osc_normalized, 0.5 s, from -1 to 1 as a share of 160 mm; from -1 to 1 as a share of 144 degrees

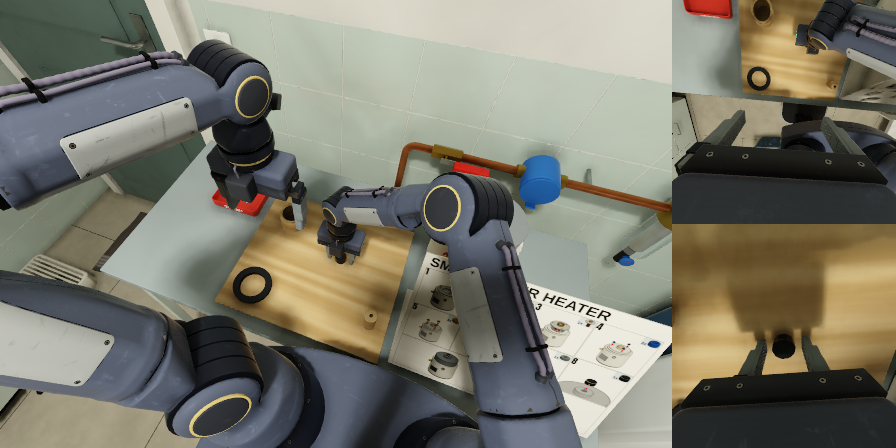R 450 159 21, 0 0 -100, 0 -100 0, 50. L 301 239 382, 0 0 -100, 0 -100 0, 110. Base. Head 20 56. Camera 40 26 810, 53 19 -83, 34 -94 0

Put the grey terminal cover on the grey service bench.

[0.009, -0.022, 0.207, 0.000, 0.000, 0.000, -0.41, 0.000, 0.000, 0.000, 0.000, 0.000, 0.000, -1.00, 0.000, 0.000, 0.000, 0.000, 0.000]
